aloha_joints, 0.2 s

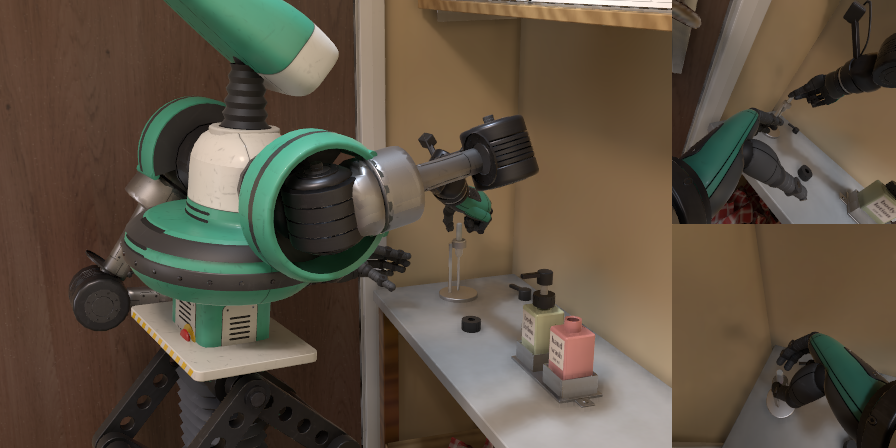R joints 105 5 -111 82 50 -48 128, 580 170 155, 14 57 -81, 97 -25 0, 26, tips 15 27 124, 24 68 125, 6 68 125, -10 40 66, -21 39 59. L joints -38 6 -6 139 4 -14 69, 394 127 106, 66 -69 -30, -75 -65 -14, 96, tips 15 12 123, 21 -106 124, 4 -106 125, -13 -107 122, -28 -104 102. Torso joints 267. Base. Camera -474 -1121 652, 49 83 -28, 86 -51 -3
[-0.656, 0.100, -0.108, 2.428, 0.070, -0.250, 1.199, 1.00, 0.015, 0.012, 0.123, 0.021, -0.106, 0.124, 0.004, -0.106, 0.125, -0.013, -0.107, 0.122, -0.028, -0.104, 0.102, 1.826, 0.089, -1.931, 1.433, 0.879, -0.837, 2.237, 0.27, 0.015, 0.027, 0.124, 0.024, 0.068, 0.125, 0.006, 0.068, 0.125, -0.010, 0.040, 0.066, -0.021, 0.039, 0.059, 0.267, 0.000, 0.000, 0.000]

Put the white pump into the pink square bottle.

[-0.656, 0.100, -0.109, 2.422, 0.070, -0.245, 1.198, 1.00, 0.015, 0.012, 0.123, 0.021, -0.106, 0.124, 0.004, -0.106, 0.125, -0.013, -0.107, 0.122, -0.028, -0.104, 0.102, 1.817, 0.073, -1.948, 1.418, 0.867, -0.825, 2.256, 0.23, 0.015, 0.030, 0.124, 0.024, 0.067, 0.125, 0.006, 0.066, 0.125, -0.010, 0.040, 0.064, -0.021, 0.039, 0.059, 0.268, 0.000, 0.000, 0.000]
